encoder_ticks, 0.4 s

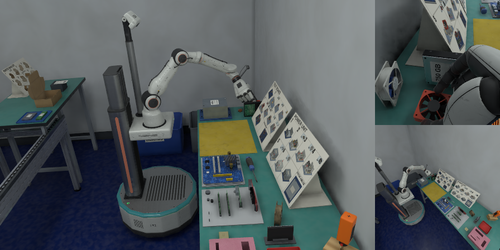R joints -22 36 83 -78 74 137, 790 92 56, 58 -4 -81, -6 -100 0, 34, tips 21 27 177, 22 101 178, 9 63 89, -14 60 80, -31 59 73. Torso joints 429. Base. Camera 470 -2119 1048, -7 89 -46, 100 4 -9
1793,2459,2998,1163,2891,3601,34,21,27,177,22,101,178,9,63,89,-14,60,80,-31,59,73,429,0,0,2048

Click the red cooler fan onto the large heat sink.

1801,2293,3113,1174,2901,3536,19,25,62,168,26,68,168,9,63,89,-14,61,80,-30,59,73,429,0,0,2048
